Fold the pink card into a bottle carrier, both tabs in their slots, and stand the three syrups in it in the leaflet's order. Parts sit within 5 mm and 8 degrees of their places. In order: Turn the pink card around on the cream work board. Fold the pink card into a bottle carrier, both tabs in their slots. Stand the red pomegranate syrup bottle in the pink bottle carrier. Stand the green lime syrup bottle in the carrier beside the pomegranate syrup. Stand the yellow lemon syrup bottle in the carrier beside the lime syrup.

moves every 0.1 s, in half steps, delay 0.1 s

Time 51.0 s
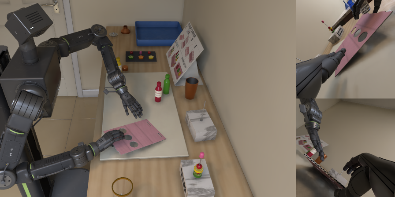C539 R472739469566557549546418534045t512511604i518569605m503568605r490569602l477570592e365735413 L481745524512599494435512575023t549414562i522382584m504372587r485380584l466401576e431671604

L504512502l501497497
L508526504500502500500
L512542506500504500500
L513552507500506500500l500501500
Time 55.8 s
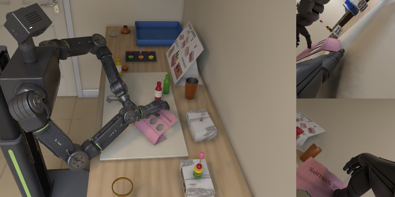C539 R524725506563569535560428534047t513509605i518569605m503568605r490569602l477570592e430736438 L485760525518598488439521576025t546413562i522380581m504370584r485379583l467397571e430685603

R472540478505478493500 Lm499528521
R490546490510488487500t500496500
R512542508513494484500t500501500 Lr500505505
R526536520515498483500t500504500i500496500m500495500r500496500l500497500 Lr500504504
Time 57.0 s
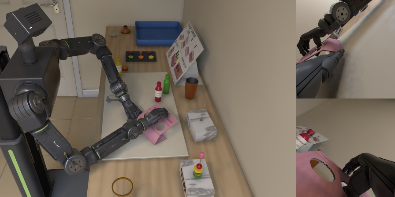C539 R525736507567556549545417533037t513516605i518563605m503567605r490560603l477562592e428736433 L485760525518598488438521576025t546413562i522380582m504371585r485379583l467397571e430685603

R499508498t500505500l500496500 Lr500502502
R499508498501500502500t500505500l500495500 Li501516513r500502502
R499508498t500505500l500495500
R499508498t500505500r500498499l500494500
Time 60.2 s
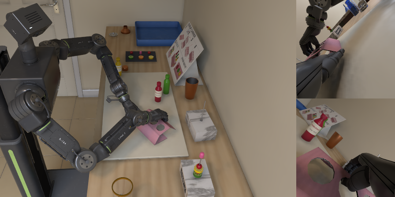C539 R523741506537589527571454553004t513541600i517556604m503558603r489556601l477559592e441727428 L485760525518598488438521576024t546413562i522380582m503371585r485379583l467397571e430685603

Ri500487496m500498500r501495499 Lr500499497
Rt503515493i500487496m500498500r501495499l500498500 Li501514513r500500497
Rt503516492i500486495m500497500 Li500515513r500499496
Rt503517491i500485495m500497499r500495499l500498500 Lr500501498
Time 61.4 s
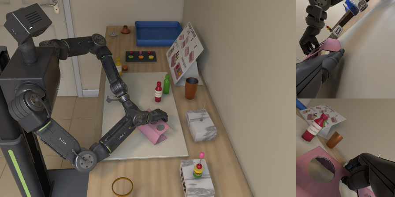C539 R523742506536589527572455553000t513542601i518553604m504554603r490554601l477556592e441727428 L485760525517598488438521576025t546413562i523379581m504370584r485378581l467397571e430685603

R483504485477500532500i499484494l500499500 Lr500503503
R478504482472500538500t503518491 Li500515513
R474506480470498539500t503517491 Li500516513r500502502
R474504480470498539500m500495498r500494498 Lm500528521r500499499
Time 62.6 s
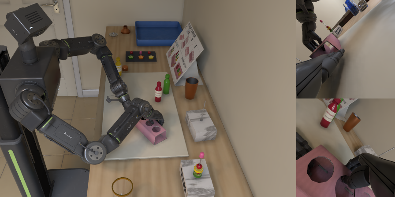C539 R515743500500600500579500561000t514543601i519553604m503554603r489553601l477554592e452717429 L485760525517598488438521576025t546413562i523379581m503370584r485378581l467397571e430685603

Lm501528521r500500499
R500502500503500497500 Lr500499499
R500504500503500495500t503518490i498483493m500494497r501494498l500499500 Lr500500499
R500506500 Lr500501501
R500508500500500500500
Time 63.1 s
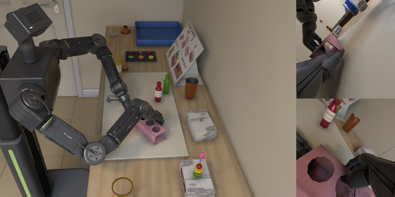C539 R515743500502600501579498561000t514543601i519553604m503554602r489553601l477554592e451717428 L485760525517598488439521576025t546413562i522379581m503370585r485378581l467397571e430685603

R500508500497500505500e508492501 Li500515513m501528521
R499506498493500511500e517482502
R499502498490500513500
R499502498488502514500e522472505
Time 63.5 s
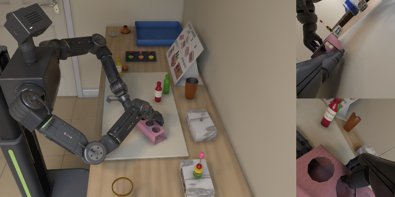C539 R515744499499600499579501561000t514543601i519553604m503553602r490553601l477554592e452716428 L485760525517598488438521576025t546413562i523379581m503370585r485378581l467397571e430685603

R499502498488502514500 Lm501529521
R499500498488502514500e523468507
R499500498490500513500
R499502498e517474502
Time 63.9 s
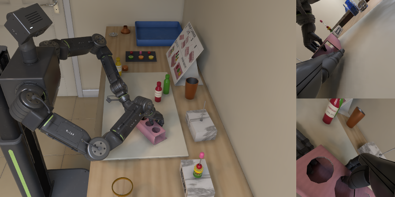C539 R514744499492599494579510560000t514543601i519553604m503554602r490553601l477554592e455712429 L485760525518598488439521576025t546413562i523380581m504371585r485378582l467397571e430685603

R499508498498500501500e508484491
R499514498505500493500e501494482
R499520498507502492500e497500477 Li499514513
R499522498505502493500e495502481
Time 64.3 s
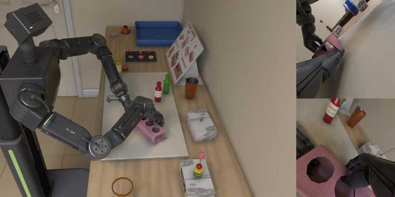C539 R514745499493600494579509561000t514543601i519553604m503553602r490553600l477553592e457709428 L485760525518598488438521576025t546413562i523380582m504371585r485378582l467397571e430684603

R499522498503500497500
R499518498i498483493m501493497
R499510498 Li499513512
R500504500
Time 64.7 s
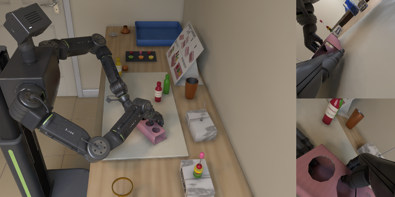C539 R514745499496600496579505561000t513543601i517552604m503553601r490553600l477553592e457709426 L485760525517598488438520576025t546413562i522379581m503371585r485378582l467397571e430684603

R502498499
R502494499
hold
hold
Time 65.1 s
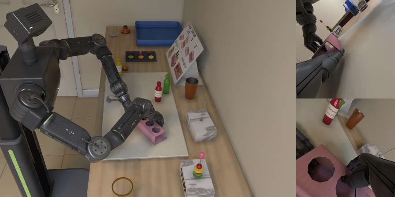C539 R515745499495600496579506561000t513542602i516552604m504553602r490553600l477553592e457709426 L485760525518598488439521576025t546413562i522379581m503370585r485378582l467397571e430685603

Lm501528521
Li499513511
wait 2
Rt502512494i501490497m500496499r500497499 Li499514512
R499498498t500502499i500498500m500499500r500499500
Rt500499500i500501500m500501500r500501500l500501500
Rt500498500i499501500m500501500r500501500l500502500 Li499514512
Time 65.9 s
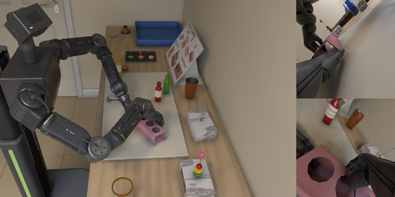C539 R515745499495600496579506561000t513542602i517553604m504553602r490553601l477553592e457709426 L485760525518598488439521576025t546413562i522380581m504370585r485378582l467397571e430684603

Rt500498500i499501500m500502500r500502500l500503500
Rt500498500i499502500m500502500r500502500l500503500 Li499515513
Rt500489501i500506500m500507501r500506500l500506500 Lm502528521
Rt500484502i501509500m500508502r500507501
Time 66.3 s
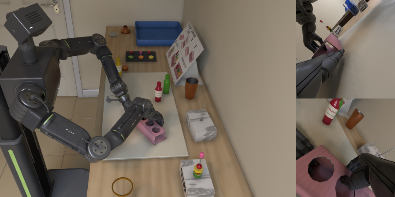C539 R514744499495600496579506561004t513539602i516556605m504556603r489555601l477556592e457709426 L485760525517598488438521576025t546413562i522380581m503370585r485378582l467397571e430684603

R502498499t500484502i502506501r500505501
R500490500i501502500m500502501r500501501 L494528502
R499474498t499494501i501498501m500499501r500498500e511480491 L494520502
R497454497i500496500m500497501e519462482 L494506502
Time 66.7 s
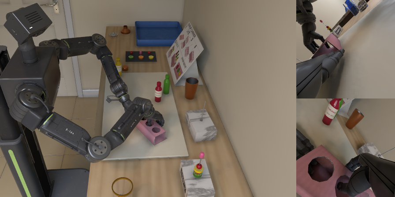C539 R514744499495600496579506561027t513523604i517563605m504563604r489562602l477561592e457708425 L485760525517598488438521576025t546413562i523380581m504370585r485378582l467397571e430684603

R492432493t500498500i500496500m500497500r500498500e527440473 L488488507i499515513
R491416492t500499500i500497500m500496500e529424469 L481468515
R487418493e526424472 L468452531i499511509
R485430494e522428477 L458438544i499506505m500521513
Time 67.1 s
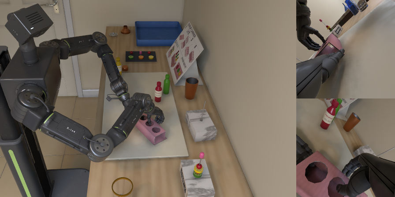C539 R514735498495600496579506561027t513520604i517559605m504560605r489559602l477561592e460701422 L484757526515598490438517576018t546413562i522387588m505377592r485378582l467397571e430680604

R488454494 L461414541i500495496m500513508
L468392531i501488490m499485490e460412530
L479396519i501489490m499477483e463426524
L485414510i501492493m499479484e468452518
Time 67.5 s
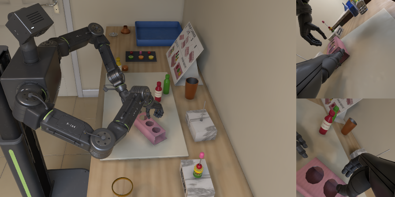C539 R512726498495600496579506561026t513520605i517558605m504558605r489559602l477561592e463692419 L479745532513599493437514576009t547413562i522388589m505393603r485378582l467397571e425669609

L491444505i500496496
Lm499495495
hold
Li500500499
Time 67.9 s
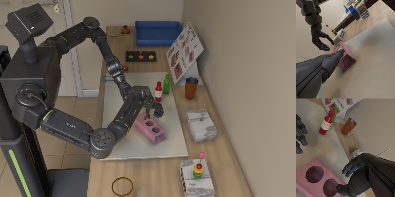C539 R512726498495600496579507561026t513520605i517558605m504558605r489559602l477561592e463692418 L477734534512599494437512577024t546412562i522380582m504372587r485378582l467397571e420663611

Li500500499
Li500501500
Li500501500
Li500497496
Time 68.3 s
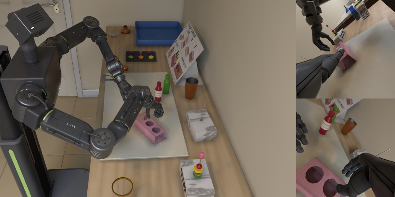C539 R512726498495600496579507561026t513520605i517558605m504558605r489559602l477561592e463692418 L477734534512599494437512577023t546412562i522382585m503371586r485378582l467397571e420662611

hold
R497500497
hold
Li500501500
Li501498497
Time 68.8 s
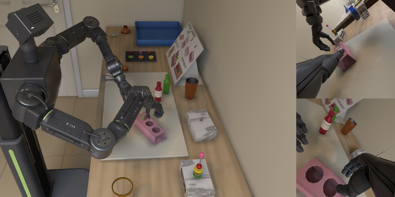C539 R512726497495600496579507561026t513520605i517558605m504558605r489559602l477561592e463692418 L477734534512599494437512577023t546412562i522382584m503371586r485378582l467397571e420662611

hold
R499498498
Li500497496
Lt503502501i500498498
Lt516516509i499505505m501505505r500507507l500501502
Lt518540525i499517514m501516513r502538519l501516512
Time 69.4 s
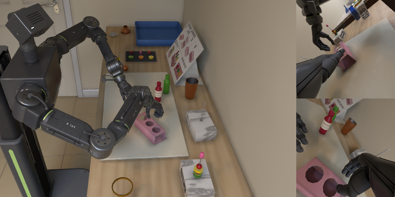C539 R512726497495600496579507561026t513520605i517558605m504558605r489559602l477561592e463692418 L477734534512599494437512577024t548413563i522382584m503371586r485379582l467397571e420662611

Lt501564537i498523517m502529518r505575505l509553512
Lt465578535i498522514m501531515r506578473l515567488
Lt451564520i499515508r505551459l512552468
Lt462540505m500513502l509522466
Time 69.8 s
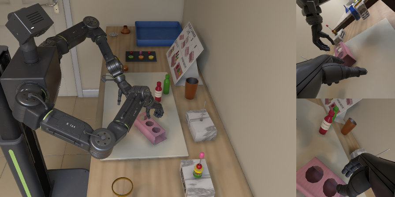C539 R512726497495600496579507561026t513520605i517558605m504558605r489559602l477561592e463692418 L477734534512599494437512577066t545482604i520405602m505402604r490460580l474459577e420662611

Lt482519497l504503483
Lt492508498r500501494l502500495
R497496493500502497500t500494500i500506500m500506500r500506500l500505500 L499492498t494493500i500506501m500506500r500500496l501500498
R492488481502506496500t500489500i500511500m500511500r500511500l500511500e498480476 L501478502500498500500t496486501i500511501m500511500
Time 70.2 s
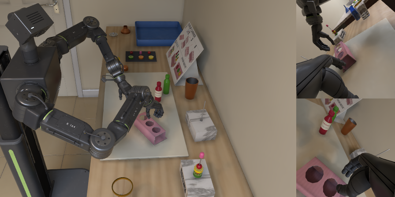C539 R512726497495600496579507561026t513520605i517558605m504558605r489559602l477561592e463692418 L477734534512599494437512577080t516510603i520410604m505410605r492466558l482468551e420662611

R485476458504510489500e490476449 L507454505498496501500t498484501i500512501m500513500e491488505
R476462432507516484500e475476420 L513426510497494503500t499488500i500512500m500512500e481478508
R469448407510522477500e460482402 L521404514495492504500t500495500i500505500m500511500
R464438388513526472500e442482383 L528388519495490504500t500496500i500505500m500505500
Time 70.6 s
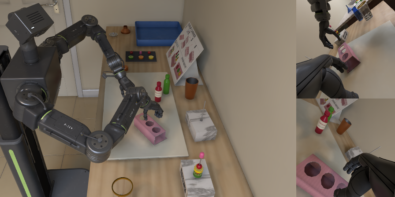C539 R510722491501600498583500556047t512510605i517569605m504569605r489569602l477572592e461689412 L479727535511599493435512575056t512493605i520425605m505425605r492466556l482468550e418660612

R461432378513528469500e429482380 L538394526492486506500i500501500m501500500
R457428373515530467500 L550414534488480510500t500493500i500503500m501500500r500500499
R457430376513530469500 L561440544484474513500t500499500m500502500
R460434383512528470500 L573468552483468517500t500496500i500502500
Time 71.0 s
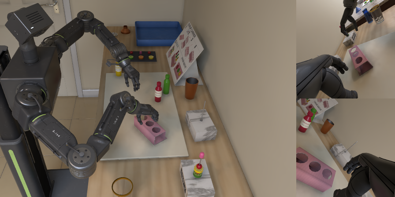C539 R505711472519598505589481542048t512509605i517569605m504569605r489570602l477572592e451686393 L485711539508599489428513569048t513489605i520428605m506428605r492466556l482468550e415655613

R467444401510524474500 L579484557481464518500t500503500i500502500
R474456423508518481500 L582496560479460519500
R481470448506512488500 L584498560478460518500
L584500563478458518500e535508482
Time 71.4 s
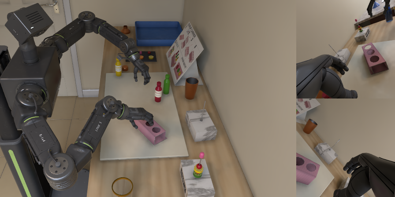C539 R501703457533594507590467529048t512509605i517569605m504569605r489570602l477572592e438682379 L498708548500598479415511552047t513490605i520430605m505430605r492466555l482468550e417655612

R494492487500504497500 L584500563478458518500e539508479
L584502563479458519500e540504476
L583502562481460518500
L578500558483462517500
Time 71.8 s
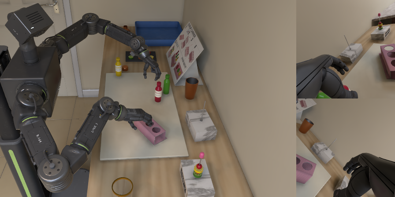C539 R500701455535594507590465527048t512509605i517569605m504569605r489570602l477572592e435681376 L511708557496594467405506531048t513491605i520430605m505430605r492466555l482468550e423656609

L564500548484468513500
L550500537488476510500
L530502525492484506500
L516500513
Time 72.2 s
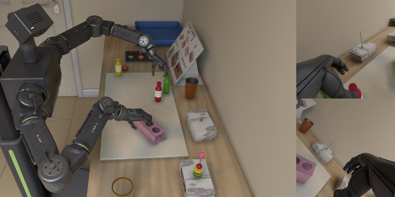C539 R500701455535594507590465527048t512509605i517569605m504569605r489570602l477572592e435681376 L522708565494591458401501515048t513491605i520430605m505430605r492466555l482468550e429658605

hold
hold
L499500498500498500500
hold
L497498500
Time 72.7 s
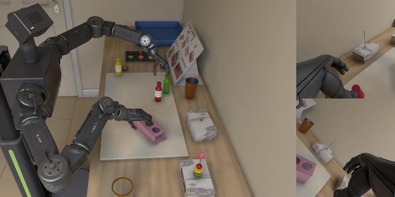C539 R500701455535594507590465527048t512509605i517569605m504569605r489570602l477572592e435681376 L523708566495590457401500512048t513491605i520430605m505430605r492466555l482468550e430659604

L497498500
L497504500t500495500i500505500m500505500
L496514495
L495530491i500505500m500505500
L494544487t500499500i500501500m500501500
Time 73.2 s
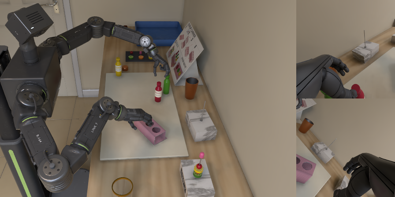C539 R500701455535594507590465527048t512509605i517569605m504569605r489570602l477572592e435681376 L523710565495590457401500512040t513487605i520435605m505434605r492466555l482468550e430659604

L494552487t500494499i500503499m500503499
L496554488t500499500i500501500m500502500
L497548493t500496500i500505500m500505500
L497538497t500496500e508512494
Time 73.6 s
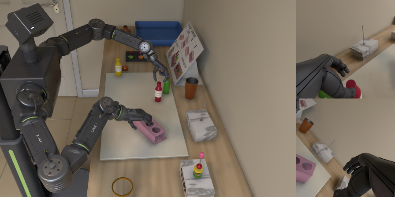C539 R500701455535594507590465527048t512509605i517569605m504569605r489570602l477572592e435681376 L523718563495590457401500512034t513484604i520437605m505437605r492466555l482468550e431662604

L497526500i500505500m500504500
Lt500496500i500505500m500505500
Lt500496500i500505500
Lt500496500i500505500m500504500
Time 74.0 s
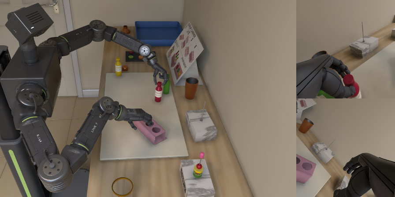C539 R500701455535594507590465527048t512509605i517569605m504569605r489570602l477572592e435681376 L523722563495590457401500512025t513480604i520443605m505442605r492466555l482468550e432664604

Lt500496500i500505500m500505500
Lt500501500i500501500
Lm500505500
Lt500494499i499503499m500501499
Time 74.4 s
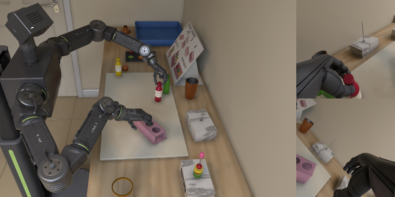C539 R500701455535594507590465527048t512509605i517569605m504569605r489570602l477572592e435681376 L523722563495590457401500512021t513480605i520446606m505447605r492466555l482468550e432664604

Lt501485496i499507498m500503498r500500498l500499498
Lt501486497i499506499l501500498
L497494500t501487496i499506498m500504498r500500497l501500498
L497488500t501487497i499508498m500505498l501500498
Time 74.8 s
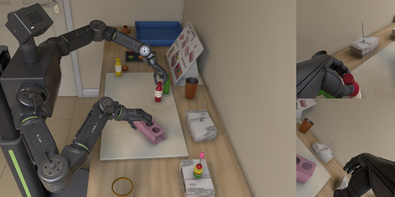C539 R500701455535594507590465527048t512509605i517569605m504569605r489570602l477572592e435681376 L523722563495590457401500512018t513477604i520446606m505447605r492466554l483467548e432664604

L496472498r500500498l500500498
L496452495r500500498l500500498
L496432488t502486496m500506498r500500498l500500498
L496416483t502485496r500500498
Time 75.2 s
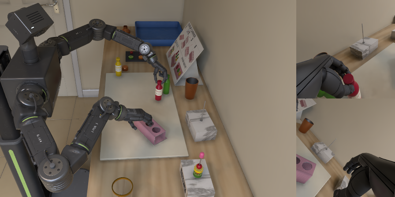C539 R500701455535594507590465527048t512509605i517569605m504569605r489570602l477572592e435681376 L523718563495590457401500512018t512477604i520446606m505447605r492466551l483467546e431663604

L497416480t502483495i498509497m500507497r499500498l500500498
L498428481t503482495i498510497r499500498l500499498
L497448487
Lr500499499
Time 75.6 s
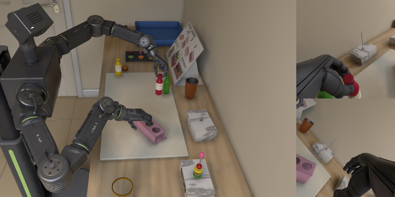C539 R500701455535594507590465527048t512509605i517569605m504569605r489570602l477572592e434681376 L522706560495590457401500511018t513477604i520446606m505447605r492467549l482467544e430657604

Lr500499499l500499499
hold
hold
hold
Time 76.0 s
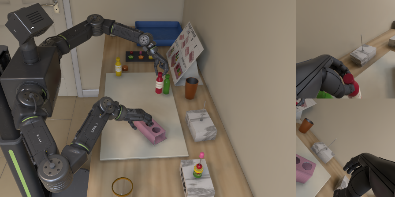C539 R500701455535594507590465527048t512509605i517569605m504569605r489570602l477572592e435681376 L522704560495590457401500512018t513477605i520446606m505447605r492466548l482466543e430656604

L496496485500500497500r500499499l500499500e503490495
L492496468
L487496439501498494500
L482496414499498493500
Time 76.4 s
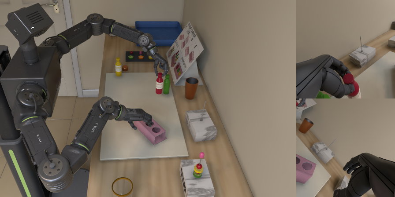C539 R500701455535594507590465527048t512509605i517569605m504569605r489570602l477572592e435681376 L522703557496590457401501511018t513477605i520446606m505447605r492465547l482465543e430655603

L478494389498496488500e517452471
L475494374498496488500e526452462
L474494365497496487500e530462458
L473494360497496487500e536478456
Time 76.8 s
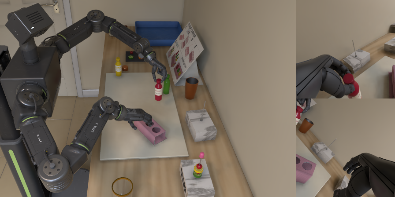C539 R500701455535594507590465527048t512509605i517569605m504569605r489570602l477572592e435681376 L520703540502590457401506509018t513477605i520446606m505447605r492465547l482465543e432648600

L474494359497496487500e542494453
L474494359497496487500e547504450
L474494359496496485500e552514443
L473494360496496485500e554522439
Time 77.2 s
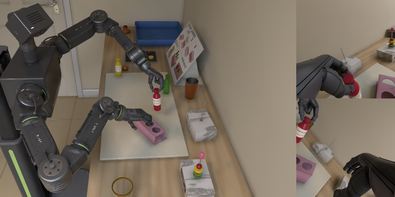C539 R500701455535594507590465527048t512509605i517569605m504569605r489570602l477572592e435681376 L516703518509590457401513507018t513477605i520446606m505447605r492465547l482465543e438646593

L475494366496496485500e553524435
L477496375497496487500e552524430
L480502393497496490500e544522434
L483504411498496491500e536520443
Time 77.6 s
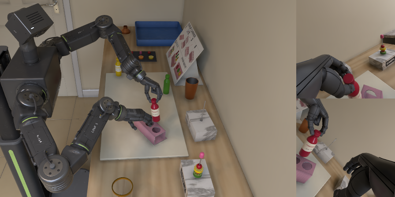C539 R500701455535594507590465527048t512509605i517569605m504569605r489570602l477572592e435681376 L513702497516589456402520505018t513477605i520446606m505447605r492465547l482465543e446649583

L488506438498498494500e526518456
L490504459e517514471
L494502479e509508485
L495500491499500498500e505504491
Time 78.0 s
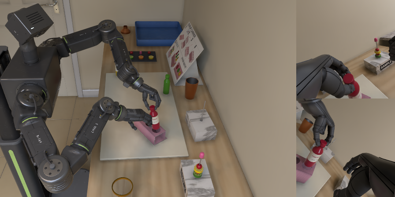C539 R500701454535594507590465527048t512509605i517569605m504569605r489570602l477572592e435681376 L511703486519588456403523504018t513477605i520446606m505447605r492465547l482465543e451651575

hold
hold
L497498503
hold
hold
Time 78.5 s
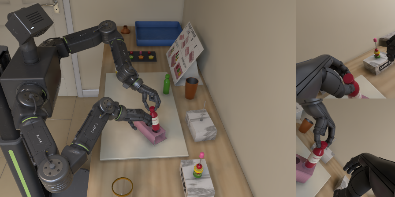C539 R500701455535594507590465527048t512509605i517569605m504569605r489570602l477572592e435681376 L511704486519587456403523504018t513477605i520446606m505447605r492465547l482465543e452652574

hold
L498498504
L497498505
hold
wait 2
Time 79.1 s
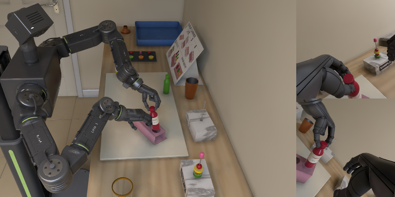C539 R500701455535594507590465527048t512509605i517569605m504569605r489570602l477572592e435681376 L511704486519587455403523504018t513477605i520446606m505447605r492465547l482465543e451652574

hold
L499508506500500497500
L501518507501500494500
L501524507
L499520506
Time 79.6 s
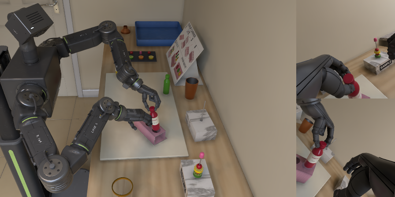C539 R500701455535594507590465527048t512509605i517569605m504569605r489570602l477572592e435681376 L511705486520587456403524504018t513477605i520446606m505447605r492465547l482465543e452653575

L494514502
L491508502
L491506502498500501500
L496506501498500504500t501483494i499511496m499506498r500499500
